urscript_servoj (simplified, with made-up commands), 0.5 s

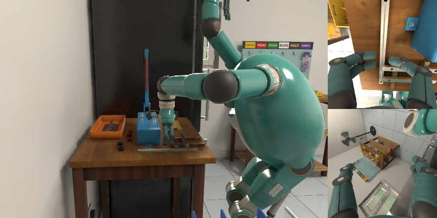R joints 160 -4 41 79 2 115 26, 119 -243 624, -49 -50 -71, 70 26 -66, 126, tips 0 -75 146, 12 74 147, -12 74 147. L joints 82 84 -58 123 -91 85 -18, 425 276 31, -1 0 -100, 23 -97 -1, 24, tips 0 21 130, 12 -20 130, -12 -20 131. Torso joints 393. Base. Camera 307 1211 381, 13 -97 -21, -99 -14 1
right: servoj([2.7905, -0.0723, 0.7238, 1.3789, 0.0405, 2.0074, 0.4476])
right: rq_move(0)
right: set_thumb([0.000, -0.075, 0.146])
right: set_index([0.012, 0.074, 0.147])
right: set_middle([-0.012, 0.074, 0.147])
left: servoj([1.4327, 1.4741, -1.0150, 2.1475, -1.5858, 1.4816, -0.3078])
left: rq_move(206)
left: set_thumb([0.000, 0.021, 0.130])
left: set_index([0.012, -0.020, 0.130])
left: set_middle([-0.012, -0.020, 0.131])
set_torso([0.393])
set_base([0.000, 0.000, 0.0000])

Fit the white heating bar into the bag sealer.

left: servoj([1.4059, 1.4573, -1.0290, 2.1328, -1.6222, 1.4580, -0.3129])
left: rq_move(208)
left: set_thumb([0.000, 0.019, 0.130])
left: set_index([0.012, -0.018, 0.130])
left: set_middle([-0.012, -0.018, 0.131])
set_base([0.000, 0.000, -0.0003])
